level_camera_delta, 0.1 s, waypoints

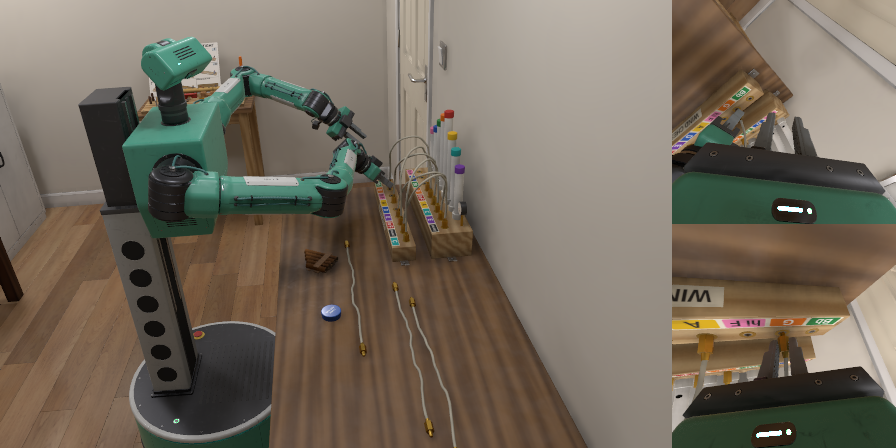R 127 844 1780, 65 70 29, -39 -2 92, 15. L 42 726 1901, 71 70 10, 45 -55 71, 26. Base. Camera 921, -3 49 87, 100 6 0

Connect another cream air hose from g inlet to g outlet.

R500507500499500502485 L501500500 B500501500
